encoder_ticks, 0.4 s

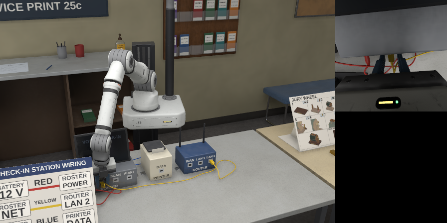R joints 19 55 86 -9 48 -28, 598 -209 59, -18 -6 -98, -26 97 -1, 30. Torso joints 576. Base. Camera 1823 -50 920, -91 9 -40, 10 100 1
2262,2674,3029,1951,2591,1734,30,576,0,0,2048

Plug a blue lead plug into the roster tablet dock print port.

2258,2606,3019,1968,2664,1737,30,576,0,0,2048
